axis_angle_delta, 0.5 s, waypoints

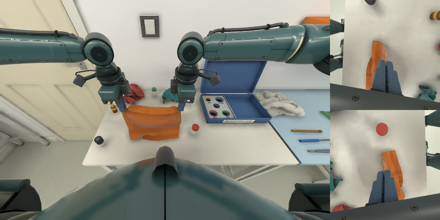R 404 -62 177, -1 1 -100, -100 -1 1, 2. L 401 162 177, 0 1 -100, 100 0 0, 2. Base. Head 0 48. Camera 108 0 489, 67 0 -74, 0 -100 0

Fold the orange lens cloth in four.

right position: 3.8 0.1 -3.3; rotation: 0.33 -0.83 -0.46 0.1; gripper: 0.0
left position: 3.8 0.0 -3.3; rotation: -0.63 -0.63 -0.44 0.5; gripper: 0.0
base: 0.0 0.0 0.0
head: -0.1 -0.1
